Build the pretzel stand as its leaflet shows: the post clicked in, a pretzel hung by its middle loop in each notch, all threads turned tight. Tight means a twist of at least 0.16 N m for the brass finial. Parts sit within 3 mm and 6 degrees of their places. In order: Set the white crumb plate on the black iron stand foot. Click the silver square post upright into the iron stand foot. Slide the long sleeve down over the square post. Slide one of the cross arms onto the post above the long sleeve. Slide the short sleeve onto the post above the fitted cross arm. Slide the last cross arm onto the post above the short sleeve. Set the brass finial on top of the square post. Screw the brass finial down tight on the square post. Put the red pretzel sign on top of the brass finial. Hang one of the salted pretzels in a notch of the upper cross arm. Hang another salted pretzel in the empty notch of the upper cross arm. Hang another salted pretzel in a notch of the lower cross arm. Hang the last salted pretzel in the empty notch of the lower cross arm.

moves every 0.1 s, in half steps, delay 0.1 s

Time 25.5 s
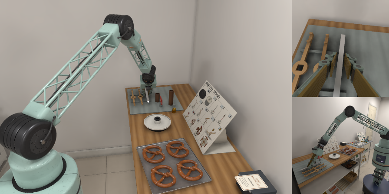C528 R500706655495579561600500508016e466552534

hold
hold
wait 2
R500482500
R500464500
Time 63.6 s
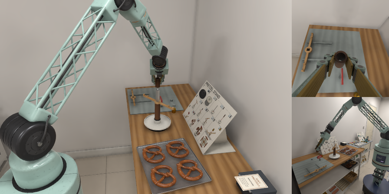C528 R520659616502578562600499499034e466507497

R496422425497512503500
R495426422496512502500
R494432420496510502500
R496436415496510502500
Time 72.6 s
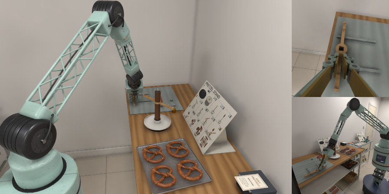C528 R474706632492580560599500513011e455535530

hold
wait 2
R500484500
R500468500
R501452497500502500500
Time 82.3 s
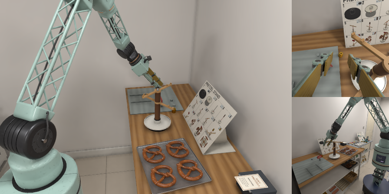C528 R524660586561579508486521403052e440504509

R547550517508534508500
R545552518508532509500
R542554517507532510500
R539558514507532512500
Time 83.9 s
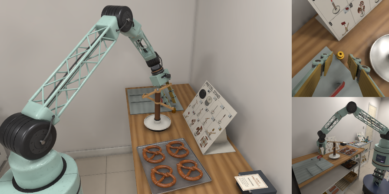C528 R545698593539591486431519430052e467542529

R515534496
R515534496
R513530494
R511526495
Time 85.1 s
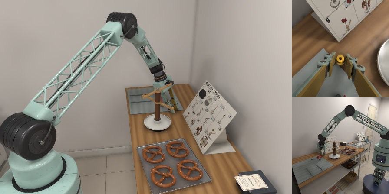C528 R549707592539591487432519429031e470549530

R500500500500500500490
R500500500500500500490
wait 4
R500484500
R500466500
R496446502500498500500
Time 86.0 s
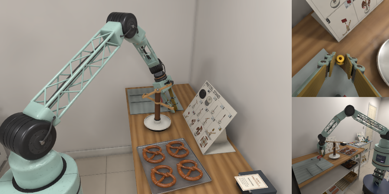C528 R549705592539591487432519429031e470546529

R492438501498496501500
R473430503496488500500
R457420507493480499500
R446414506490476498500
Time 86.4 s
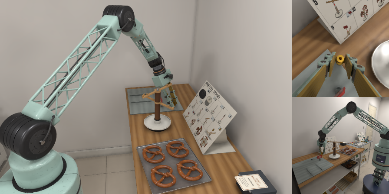C528 R545691592541591489437519424031e463534525

R440414502488474498500
R439412494488472498500
R442410488488470498500
R448410481488470498500
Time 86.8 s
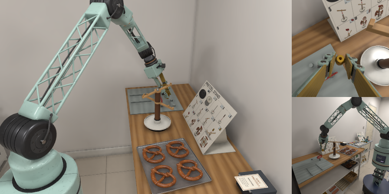C528 R532672592545589493456515412031e451517518

R452412475488470498500
R455410467489468496500
R460410458489468496500
R467412449489470496500
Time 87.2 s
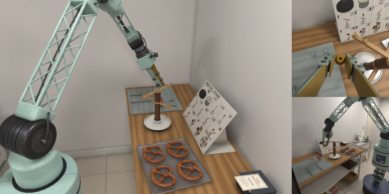C528 R522652586550587499480510403031e440500504

R474418439489470496500
R483426429491470493500
R489436420491472495500
R497458412491474495500
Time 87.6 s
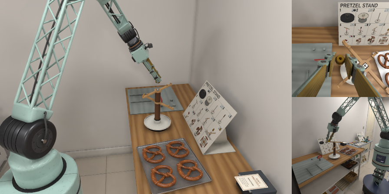C528 R517635572554584507504506400031e432484485

R501482410491478495500
R500514428494482496500
R496534450494486496500
R496530476
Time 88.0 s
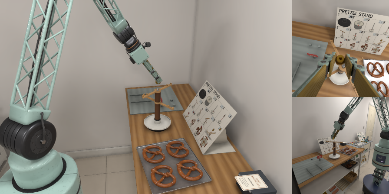C528 R516634555555582514522502402031e431478474

hold
hold
R500500500
hold
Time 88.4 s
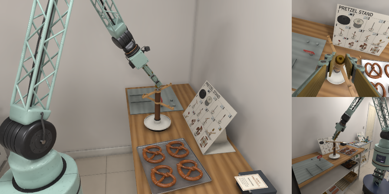C528 R516636553556582513523500403031e431478475

R500506500501498502500
R500512500
R500514500
R500508500
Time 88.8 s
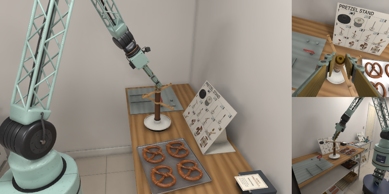C528 R516638553555583513524500403031e432479476

R500506500
R500508500
hold
hold
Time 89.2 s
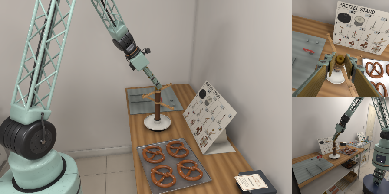C528 R516640553555582513524500403031e433479476

hold
R500500500500500500521
hold
hold
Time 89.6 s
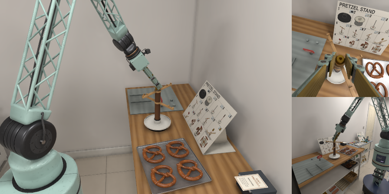C528 R516640553555582514524500403032e433479476

hold
hold
hold
R497498499
R490486498
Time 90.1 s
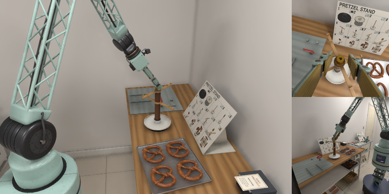C528 R516640553555582514524500403052e432479476

R482472495
R478466494498506501500
R480468493499512503500
R488482498499524507500
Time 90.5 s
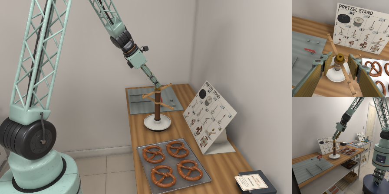C528 R512634552555583512521500402052e428476472

R499492498498534510500
R505500502498536510500
R503500501498536510500
R502500499500536511500
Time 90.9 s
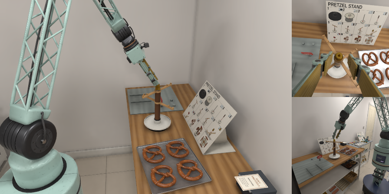C528 R512632552551586499497501400052e430479477

R504500500500536511500
R504500500502536510500
R503500501501536508500
R504500500501536508500
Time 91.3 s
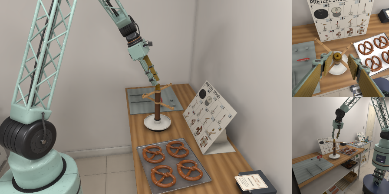C528 R512632552542590488470501405052e434482482

R504500500504538509500
R504500500504536509500
R503500501504536509500
R503500501506536508500
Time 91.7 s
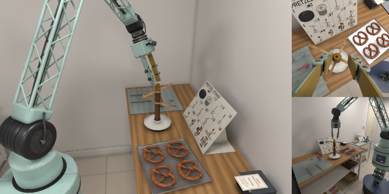C528 R513631552531593480445501416052e439486486

R506500499506536508500
R504498500507534506500
R503502501507534506500
R503500501508536508500
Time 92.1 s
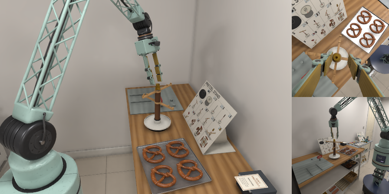C528 R514631553521595477425501434052e444489487

R504500500508536508500
R503500501509536505500
R503498501509536505500
R504498500509534505500
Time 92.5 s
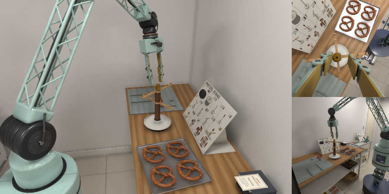C528 R514631553511597479409501458052e448490486

R505500502511536504500
R503500501510536502500
R504498500510536502500
R503500501510534502500
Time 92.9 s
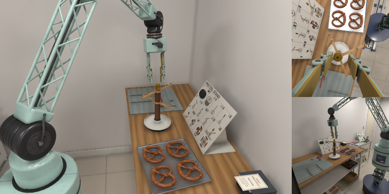C528 R515631553503599484401501484052e451490484

R503498501512534502500
R503498501511536500500
R504498500511536500500
R505500502511534500500
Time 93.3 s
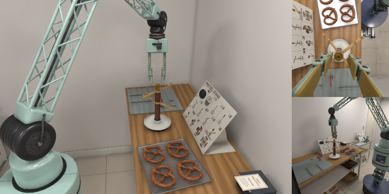C528 R516631553500600491401501512052e452488480

R504498500510536498500
R505498502510536498500
R503498503510532498500
R503498501506520498500
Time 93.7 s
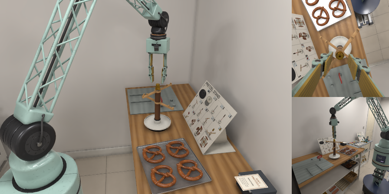C528 R517631554499600498407500538052e452486476

hold
R500500500
hold
R500504500
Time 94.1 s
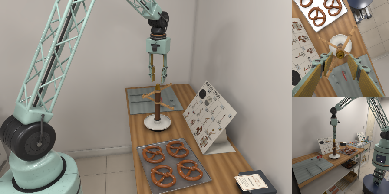C528 R517630554500600500410500543052e452486476

R500518500
R500534500
R501538502
R501534502
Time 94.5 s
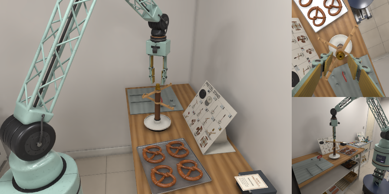C528 R517635554500600500410500543052e453488478

R500530500
R500526500
R500516500
hold
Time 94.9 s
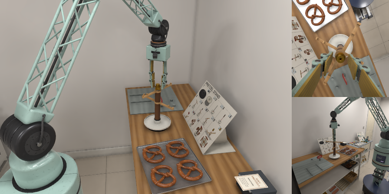C528 R517642554500600499410500543052e455490480

hold
R500498500500500500460
R500500500500500500460
R500500500500500500460
hold
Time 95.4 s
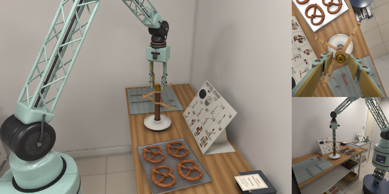C528 R517642554500600500410500543052e455489480

hold
R500500500500500500460
R502500499500500500464
hold
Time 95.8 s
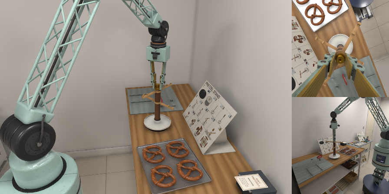C528 R517642554500600500410500543031e455489480

hold
R500500500
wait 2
R502500499500534500500
R502500499500568500500
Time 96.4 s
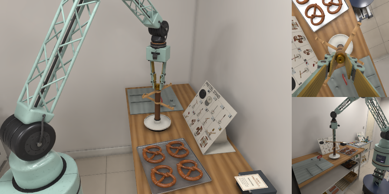C528 R517642554500600500414500552031e455489480

R500500500500580500500
R500500500500580500500
R500500500500580500500
R500500500500580500500
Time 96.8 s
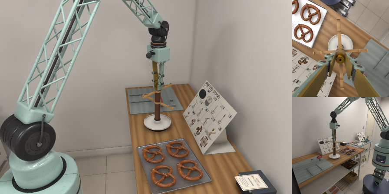C528 R517642554500600500460500592031e455489480

R500500500500578500500
R500502500500580500500
R500502500500580500500
R500502500500580500500
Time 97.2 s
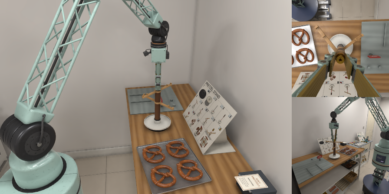C528 R517642554500600500519500598031e455489480

R500502500500580500500
R500502500500578500500
R501502502500578500500
R501502502500580500500
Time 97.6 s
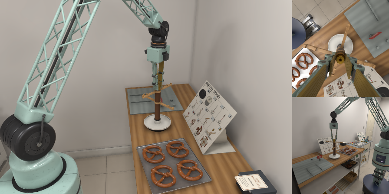C528 R517642554500600500572500569031e455489480

R501502502500580500500
R501502502500578500500
R501502502500578500500
R501502502500580500500
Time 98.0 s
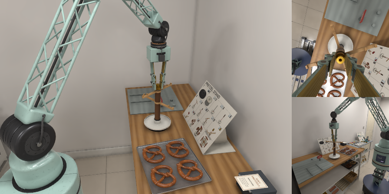C528 R517642554500600500599500516031e455489480

R501504502500580500500
R501504502500578500500
R501504502500568500511
R501504502500540500500
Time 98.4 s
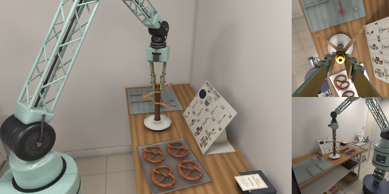C528 R517642554500600500591500459031e455489480

hold
hold
hold
hold
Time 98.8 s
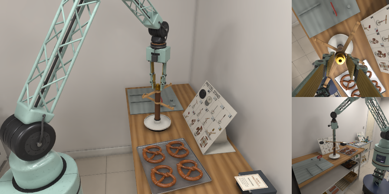C528 R517642554500600500589500454042e455489480

hold
R500498500500466500500
R500498500500432500500
R500500500500418500500
R500500500500418500500
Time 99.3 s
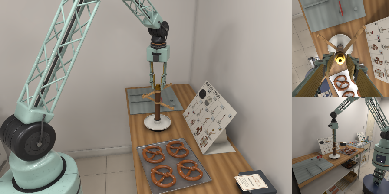C528 R517642554500600500599500486042e455489480

R500500500500420500500
R500500500500420500500
R500500500500420500500
R500500500500420500500
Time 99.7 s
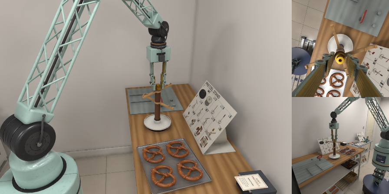C528 R517642554500600500589500546042e455489480

R500500500500420500500
R500500500500420500500
R500500500500420500500
R500500500500420500500
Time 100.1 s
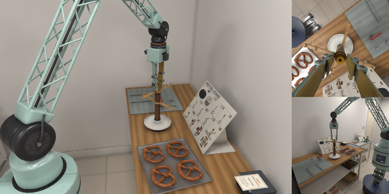C528 R517642554500600500546500589042e455489480

R502500499500420500500
R500500500500420500500
R500500500500420500500
R500500500500420500500
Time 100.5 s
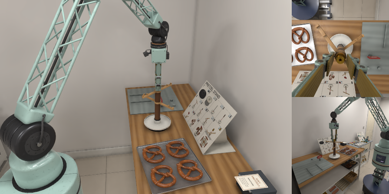C528 R517642554500600500486500599042e455489480

R500500500500420500500
R500500500500420500500
R500500500500420500500
R500500500500420500500
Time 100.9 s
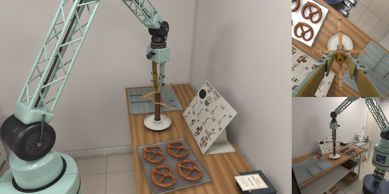C528 R517642554500600500431500572042e455489480

R500500500500420500500
R500500500500420500500
R500500500500420500500
R500498500500420500500
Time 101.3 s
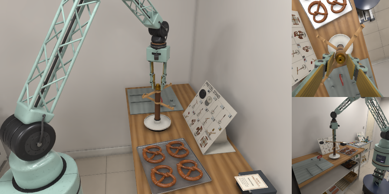C528 R517642554500600500402500519042e455490480

R500498500500420500500
R500500500500420500500
R500500500500420500500
R500500500500420500500
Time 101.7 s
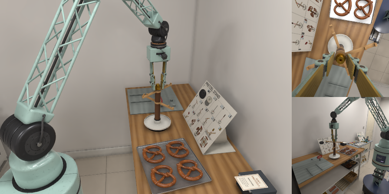C528 R517642554500600500409500459042e455489480

R500500500500420500500
R500500500500420500500
R500500500500420500500
R500500500500420500500
